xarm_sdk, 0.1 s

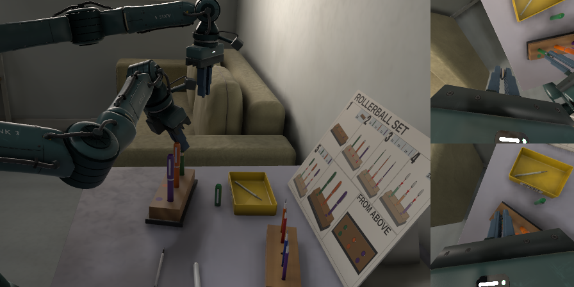R 552 159 126, 45 20 -87, 43 -90 1, 5. L 634 287 221, -1 0 -100, -74 -68 1, 11. Base. Camera 353 -808 548, 26 88 -39, 96 -26 5
right.set_servo_cartesian([551.6, 158.6, 125.5, 179.4, -29.3, 25.9])
right.set_gripper_position(42)
left.set_servo_cartesian([633.9, 286.6, 221.0, 179.7, 0.3, -47.3])
left.set_gripper_position(83)
base.move(0.0, 0.0, 0.0)

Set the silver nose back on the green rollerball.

right.set_servo_cartesian([551.1, 158.5, 123.2, 179.4, -29.3, 25.9])
right.set_gripper_position(50)
left.set_servo_cartesian([633.9, 286.7, 221.1, 179.7, 0.3, -47.3])
left.set_gripper_position(0)
base.move(-0.1, 0.0, 0.0)
